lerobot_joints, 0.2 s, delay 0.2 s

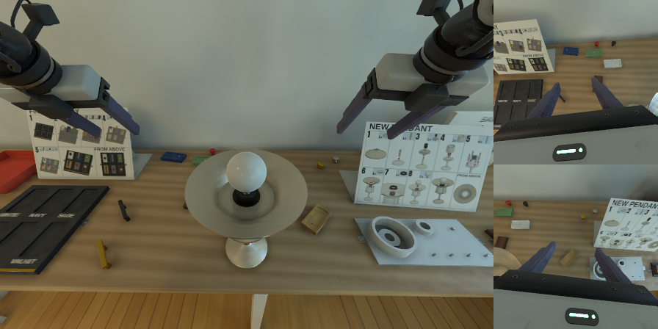R joints 144 52 -122 109 -82 75 61, 518 -272 350, 51 -5 -86, -15 -99 -4, 100. L joints 125 62 -101 111 -96 83 54, 533 311 342, 57 5 -82, 10 -100 0, 79. Torso joints 401. Base. Head 0 39. Camera 156 0 541, 78 0 -63, 0 -100 0
{"right_j1.pos": 144.3, "right_j2.pos": 51.8, "right_j3.pos": -122.3, "right_j4.pos": 109.1, "right_j5.pos": -81.8, "right_j6.pos": 75.2, "right_j7.pos": 60.9, "right_grip.pos": 78, "left_j1.pos": 125.3, "left_j2.pos": 62.3, "left_j3.pos": -100.6, "left_j4.pos": 110.9, "left_j5.pos": -95.7, "left_j6.pos": 82.6, "left_j7.pos": 53.7, "left_grip.pos": 62, "t1.pos": 401.2, "forward.pos": 0.0, "left.pos": 0.0, "turn_left.pos": 0.0, "pan.pos": 0.0, "tilt.pos": 39.0}

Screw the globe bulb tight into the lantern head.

{"right_j1.pos": 143.0, "right_j2.pos": 58.8, "right_j3.pos": -122.3, "right_j4.pos": 110.8, "right_j5.pos": -89.1, "right_j6.pos": 73.7, "right_j7.pos": 54.3, "right_grip.pos": 78, "left_j1.pos": 125.4, "left_j2.pos": 62.1, "left_j3.pos": -100.5, "left_j4.pos": 110.7, "left_j5.pos": -95.6, "left_j6.pos": 82.8, "left_j7.pos": 53.7, "left_grip.pos": 62, "t1.pos": 399.8, "forward.pos": 0.1, "left.pos": 0.1, "turn_left.pos": 0.0, "pan.pos": 0.0, "tilt.pos": 39.0}
